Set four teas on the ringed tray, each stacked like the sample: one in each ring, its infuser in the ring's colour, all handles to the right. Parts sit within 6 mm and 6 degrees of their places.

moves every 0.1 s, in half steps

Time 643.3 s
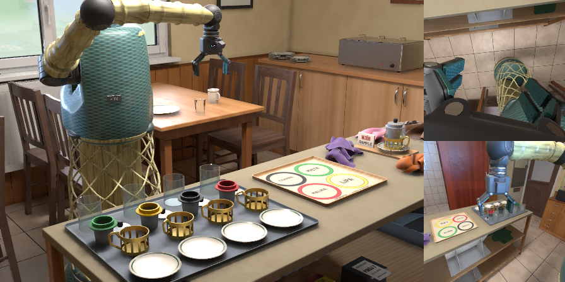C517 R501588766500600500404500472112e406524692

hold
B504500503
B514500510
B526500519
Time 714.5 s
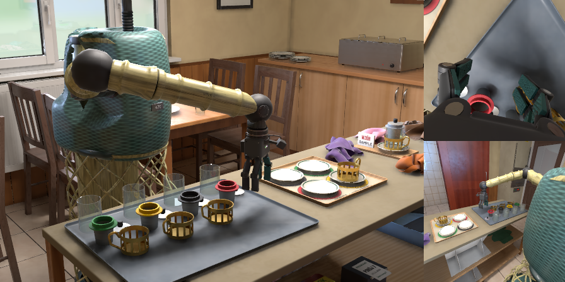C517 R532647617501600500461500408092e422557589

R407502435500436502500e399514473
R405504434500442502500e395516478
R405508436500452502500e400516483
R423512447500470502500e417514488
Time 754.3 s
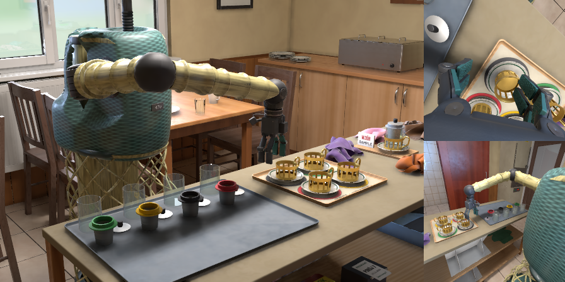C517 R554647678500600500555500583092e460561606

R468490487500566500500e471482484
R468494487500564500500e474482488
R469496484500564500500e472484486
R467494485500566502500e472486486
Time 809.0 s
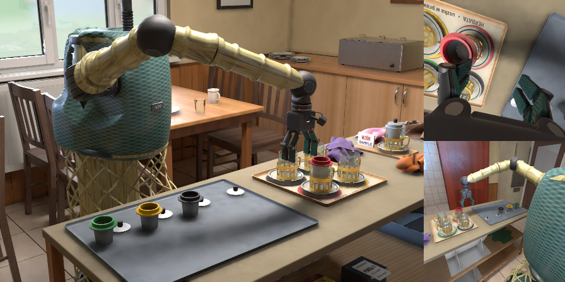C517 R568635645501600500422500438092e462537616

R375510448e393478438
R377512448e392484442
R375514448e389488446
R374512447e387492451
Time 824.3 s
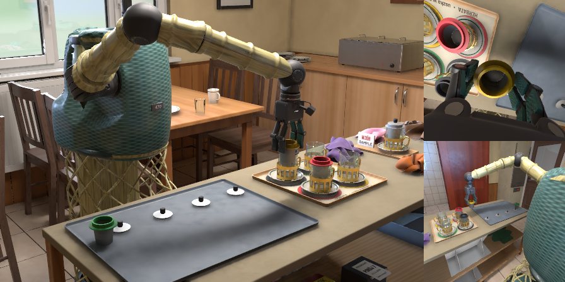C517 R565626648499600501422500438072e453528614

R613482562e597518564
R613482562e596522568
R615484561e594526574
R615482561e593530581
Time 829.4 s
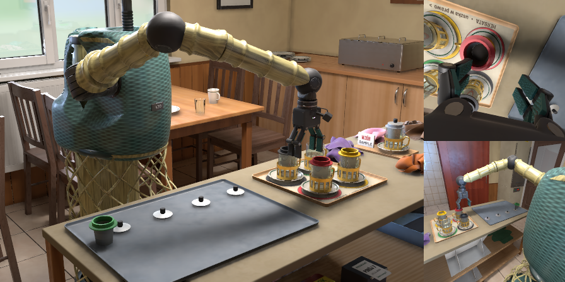C517 R574634652501600499422500438092e468535622

R384508433e398478431
R384510431e397482437
R382508431e392484440
R382508431e390490444
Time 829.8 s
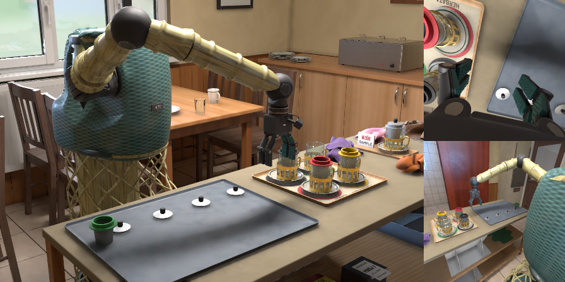C517 R549635637501600499422500438092e446530609

R384508431e389492448
R382510431e387498453
R384508433e384500459
R382508431e381504464
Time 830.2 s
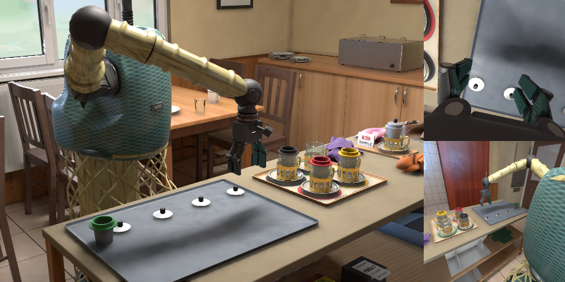C517 R524637623501600500422500438092e421530598

R384508431e378508468
R384508431e374514473
R382508431e371520477
R382508431500500502500e372522483
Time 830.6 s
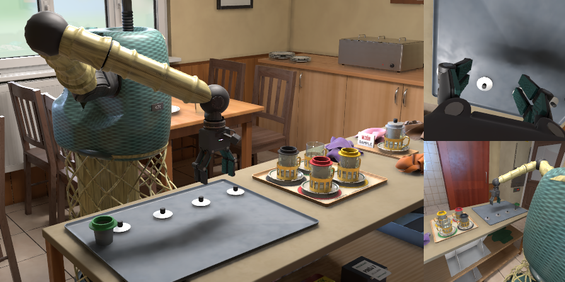C517 R499639608501600500422500438092e393533593

R382508431e371528490
R382510433e370534496
R384510433e371540502
R384508431e372546508
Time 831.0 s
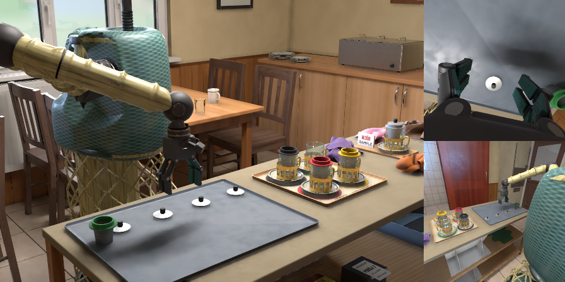C517 R475640594501600500422501438092e364540592

R384508431e373554514
R382510433e373564519
R382510433e378574525
R384510433
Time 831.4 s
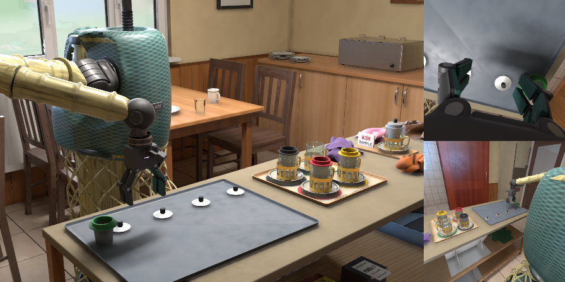C517 R449642580501600500422501438092e336554596

R389514434
R396516441
R418518452
R440518467
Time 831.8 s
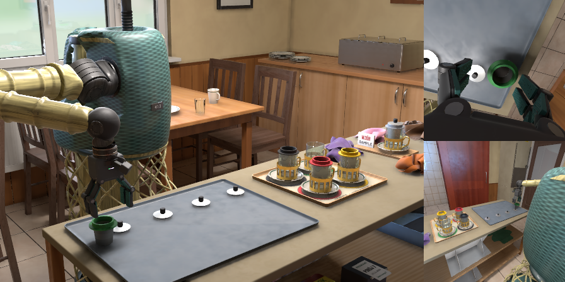C517 R430645568501600500422501438092e316572604

R467516481
R485512492
hold
R500500502
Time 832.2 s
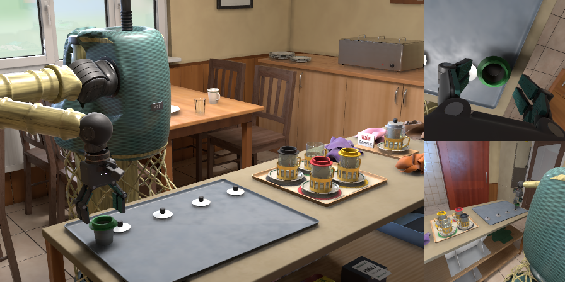C517 R426648566500600500422500438092e313577606

hold
hold
hold
hold
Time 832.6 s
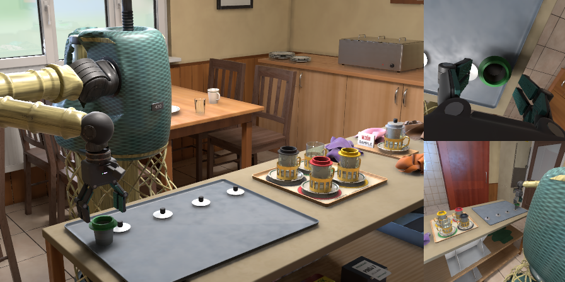C517 R426647567500600499422500438092e313577606

R500514498
R504526499
R504528501
R502524502500500500500
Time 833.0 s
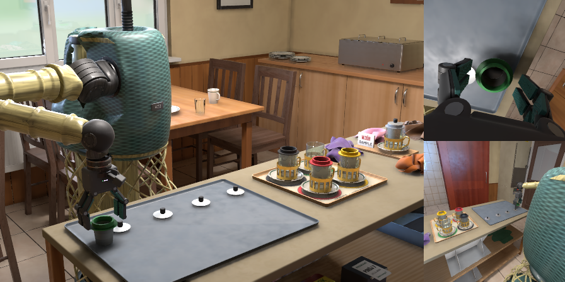C517 R427653566500600500421500438092e314576605

R500520502
R500516502
R500512502
R500506502
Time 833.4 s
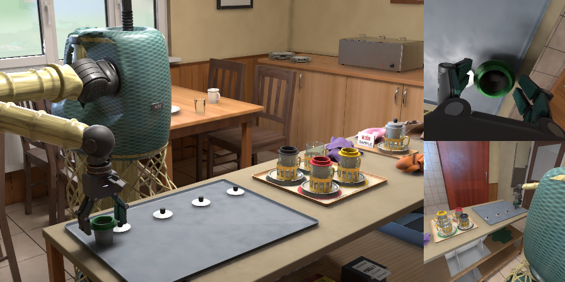C517 R427656566500600500421500438092e315576604

R500502502
hold
R502498500500500500476
hold
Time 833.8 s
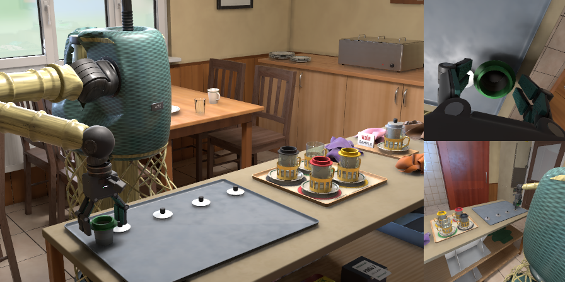C517 R427656566500600500422500438088e315576604

hold
hold
R500500502
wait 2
R503490504
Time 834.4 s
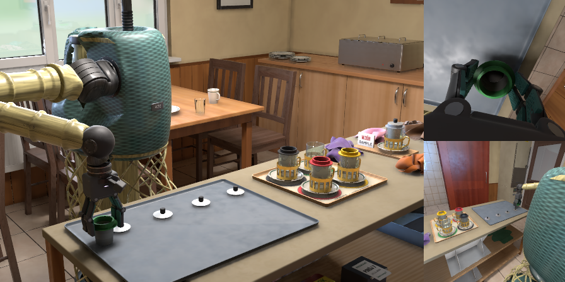C517 R427656566500600500421500438072e315576604

R507478507
R526462522
R547450539e530460485
R572450560e555438475
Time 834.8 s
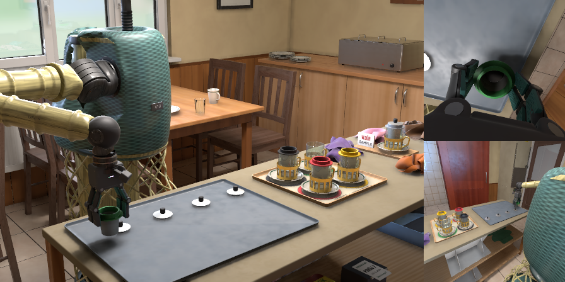C517 R432649570500600500421500438072e318571603

R590458575
R600466582
R602472585
R600478586e602426478
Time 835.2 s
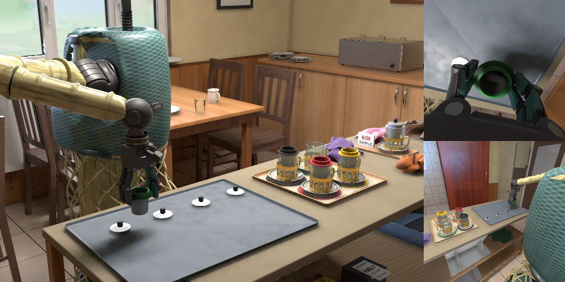C517 R452642587499600499421499438072e337552596

R600480586e606438482
R598484582e611444485
R600484582e618444490
R602482585e623446497
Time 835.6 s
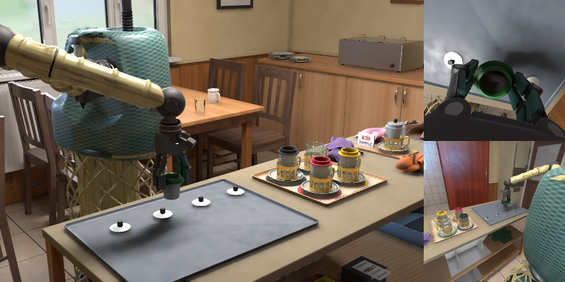C517 R473638605499600500421499438072e362538593

R603480587e624452503
R600480584e619458508
R600482584e621462514
R602482583e622466520
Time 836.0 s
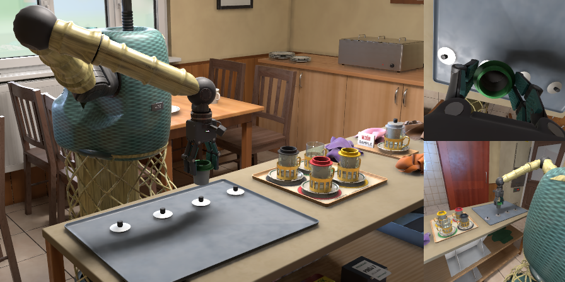C517 R495634623499600500422499438072e389528595

R602482585e621472526
R602480583e618476530
R600482584e615480535
R602480583e616482541
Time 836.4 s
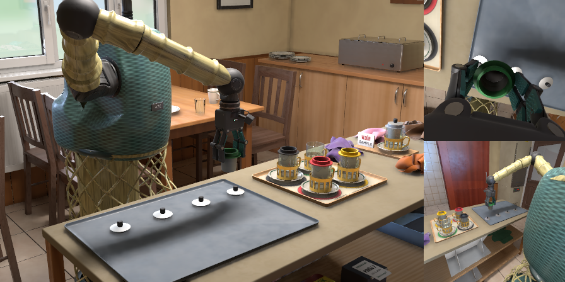C517 R517631641499600500422499438072e416522601

R602482585e612488545
R602482583e609492550
R602482583e605496553
R602480583e604498557
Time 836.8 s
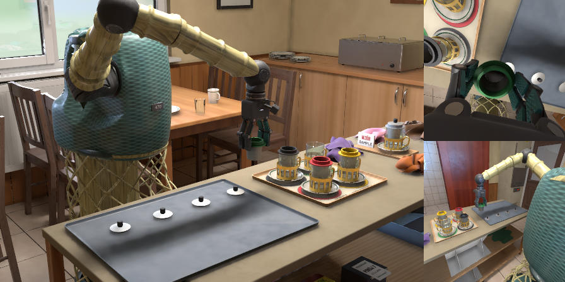C517 R538627659499600500422499438072e440520612

R602482583e601500561
R602482583e597504566
R602482583e594510569
R604482583e592514571
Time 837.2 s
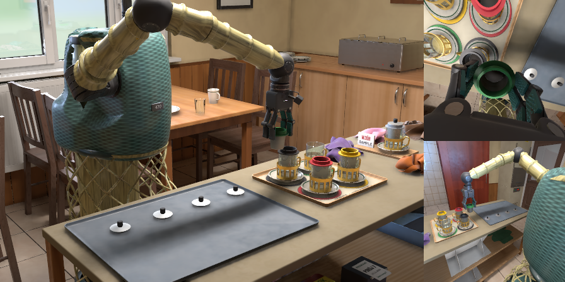C517 R560624677499600500422499438072e462521625

R602480583e589514575
R602484583e587520578
R602490583e585528582
R599502578e582534583
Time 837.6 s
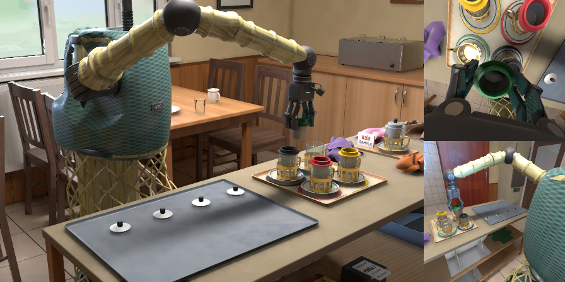C517 R582620695499600500422499438072e481526642

R590514573e575540580
R567526552e556538558
R541534530e536532535
R520528509e519520515
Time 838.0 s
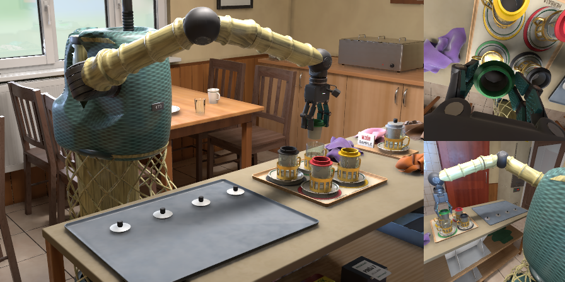C517 R596626707499600500422499438072e494534655

R506518501e507510503
Re502504500
hold
hold
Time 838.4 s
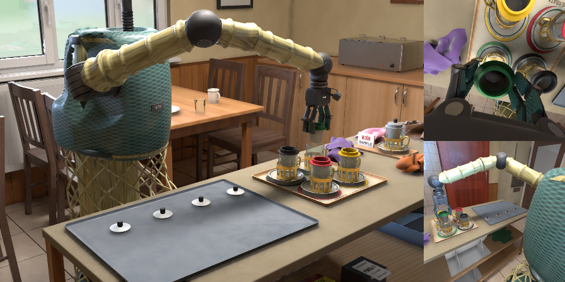C517 R597628708500600500422500438072e494535656

hold
R500510502
R499522504
R499538504
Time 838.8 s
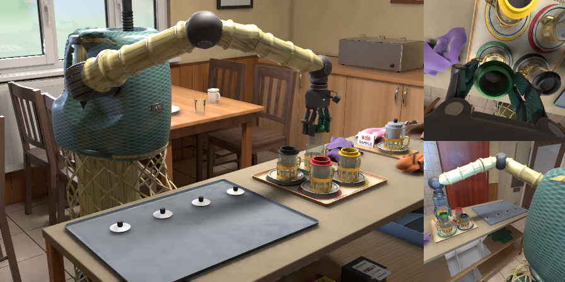C517 R597631708500600500422500438072e495536656

R500548502e510524498
R500548500e512526498
R500542498e508522497
R500532500e506516499
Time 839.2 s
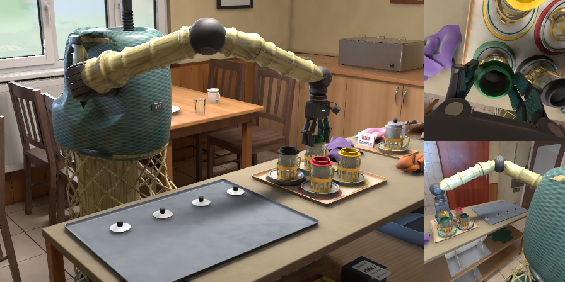C517 R597641708500600500422500438072e497541656

R498524502e506512501
R500516500e504508501
R500510500498500500520e502506502
R500504500
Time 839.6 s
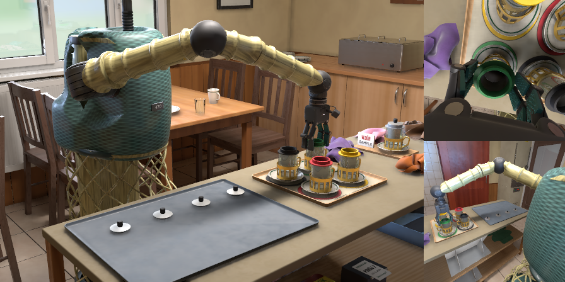C517 R597644708500600500422500438081e498543656

hold
R500500500
hold
hold
R500488500
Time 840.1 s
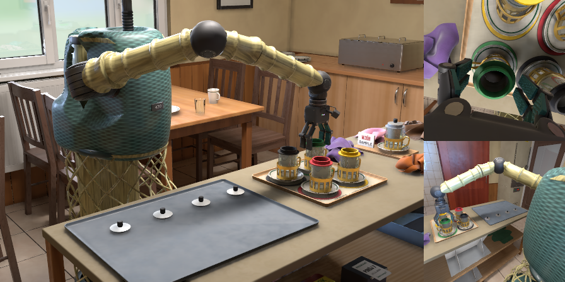C517 R597644708500600500422499438092e498543656

R498476498
R489458494
R475450484
R447454460e452456449
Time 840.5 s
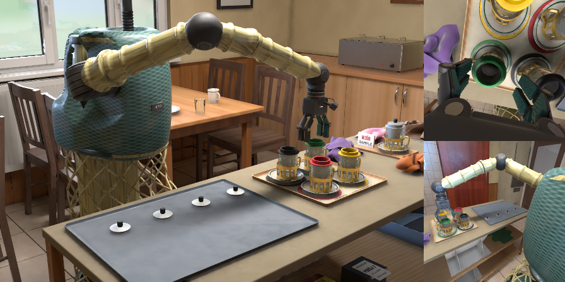C517 R593636705500600499422500438092e495537654

R420468438502500500460e434456423
R403482424502500500460e420456415
R397492421500500502460e416462418
R395500421500500502460e415468420
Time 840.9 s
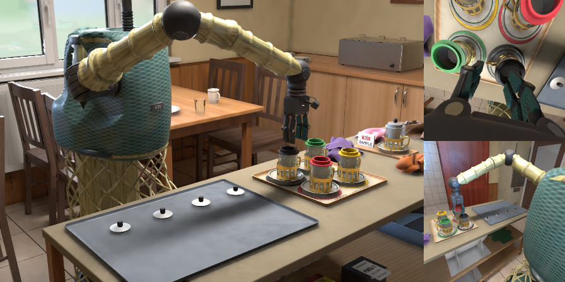C517 R573632690501600500422501438052e478528638

R394506419500500502476e411474423
R394508419e410480427
R392508419e406484429
R394508419e405486434
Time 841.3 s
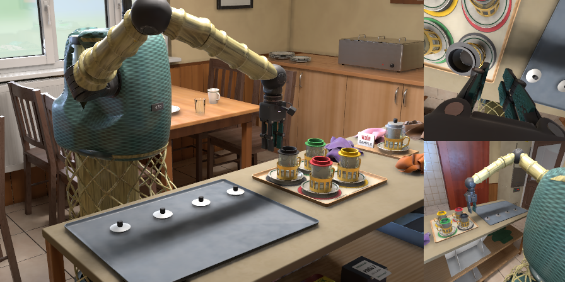C517 R550634673501600500422501438030e458522622

R397514421e405492438
R399524422e406500442
R401538424e413510447
R413558434e432520454
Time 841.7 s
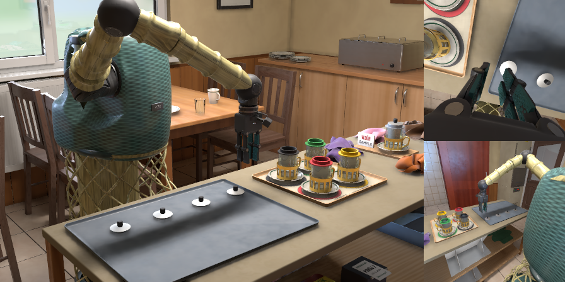C517 R528640656501600500422501438030e438522609

R431572448e456528462
R459570468e484530476
R481558485e504526489
R493536495e512518496
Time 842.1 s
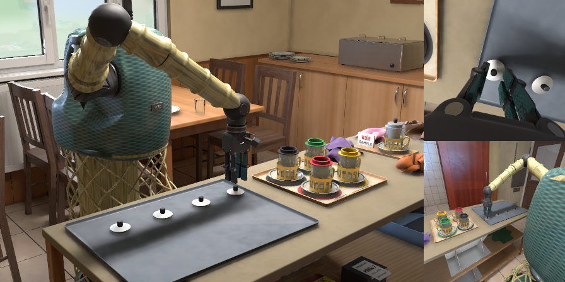C517 R520654650500600500422500438030e432528603

R498518500
R498508502
hold
R500500500
hold
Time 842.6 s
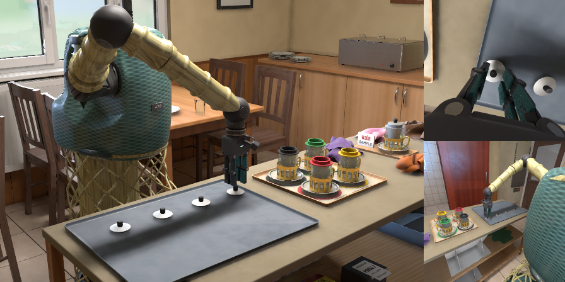C517 R520656650500600500422500438030e433529603

R500500500
R501512504
R501524506
R501524504
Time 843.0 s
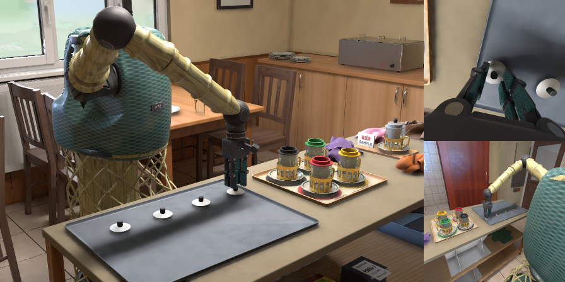C517 R520659651500600500422500438030e435530603

R500518502
R500514502
R500510500
R500506500
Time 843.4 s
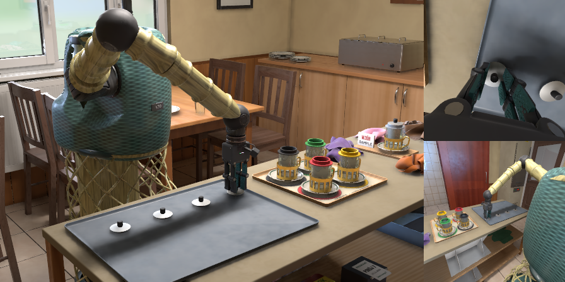C517 R520662651500600500422500438030e437531603

R500504500
hold
hold
R500500500500502500470
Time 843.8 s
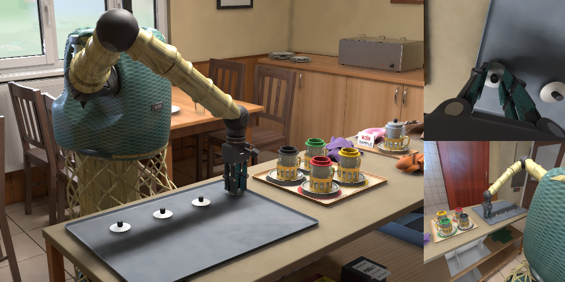C517 R520662651500600500422500438030e437532603

Re497506496
R500500500500500500500
hold
hold
hold
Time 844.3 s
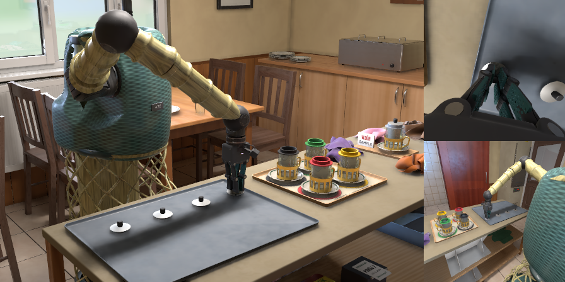C517 R520662651500600500421500438010e437533603

hold
R500488502
R505474503
R515448506e491478507
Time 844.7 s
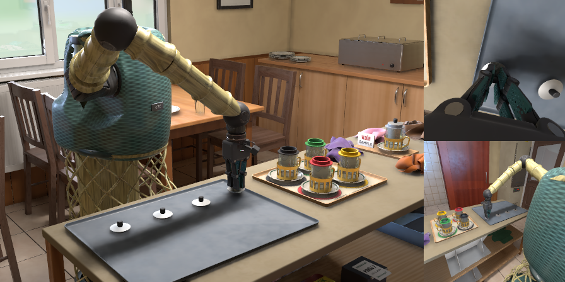C517 R521659651500600500421500438010e436531603

R530426508e494474511
R557414515e514470522
R585418525e542476534
R608432530e567488542
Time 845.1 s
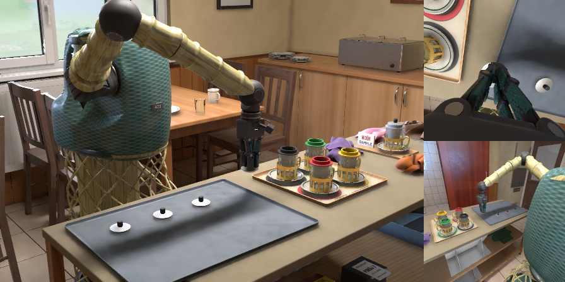C517 R535641655500600500421500438010e439525608

R621448534e580500546
R625462535e589508551
R625472535e591518553
R627476535e591524555
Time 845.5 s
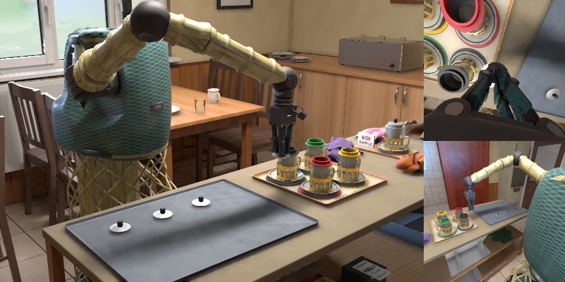C517 R562633662499600500421499438010e458527618

R627478535e592528561
R629476535e591530567
R629476537e590534573
R627478535e591540579
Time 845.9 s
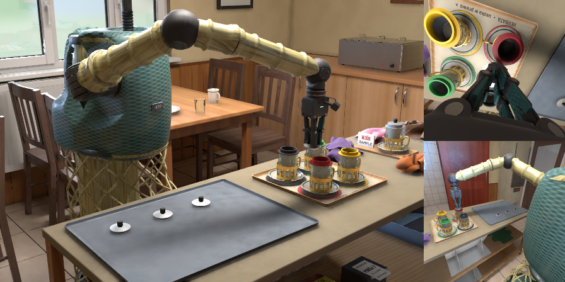C517 R590627670499600501421500438010e478534633

R627482535e588546586
R625488533e587556592
R616496533e584562596
R591510526e565558583
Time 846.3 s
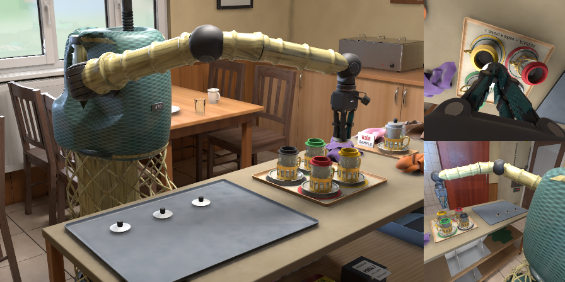C517 R615625677499600501421500438010e497546652

R561518517e543548558
R531518505
R512514498
R504510497
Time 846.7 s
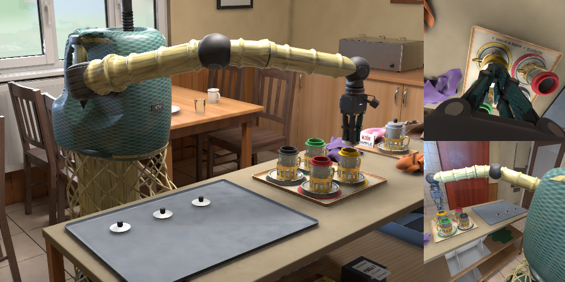C517 R622629678500600500421500438010e504553661

R500504500
hold
hold
R498516500
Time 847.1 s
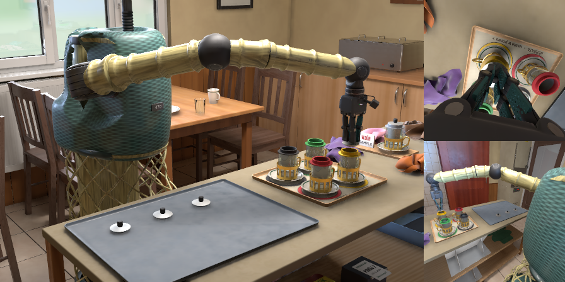C517 R622629678500600500421500438010e504554661

R498530500
R498530500
R498520500
R498510500
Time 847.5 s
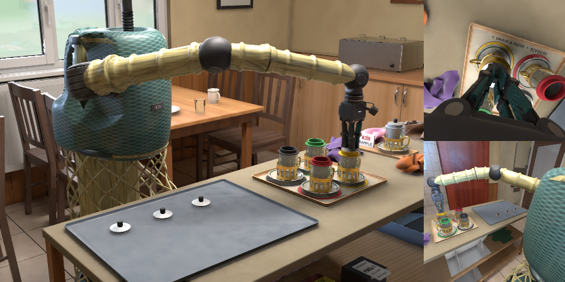C517 R621635678500600500421500438010e504556660

R500504500500500500519
hold
R500502500
hold
hold
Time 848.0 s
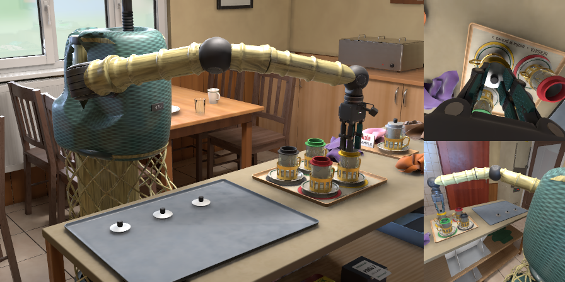C517 R621636678500600500421500438030e504556660

hold
R500490500
R498478500
R483468495
R464466487e472462460
